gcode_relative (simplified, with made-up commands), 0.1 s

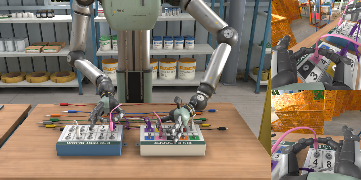R 596 -72 138, 96 18 -21, 19 -98 1, 7, tips 0 -14 130, 23 78 145, 0 11 132, -23 78 145. L 590 131 93, 62 -75 -24, -78 -61 -11, 7, tips 0 15 129, 23 -77 146, 0 -10 131, -23 -78 145. Base. Camera 1563 67 671, -92 -3 -38, -3 100 -2

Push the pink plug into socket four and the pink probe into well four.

T1 G91 G1 X-0.3 Y-0.2 Z4.9 A0.0 B0.0 C0.0 S0.0
T2 G91 G1 X0.0 Y0.0 Z0.0 A0.0 B0.0 C0.0 S0.0
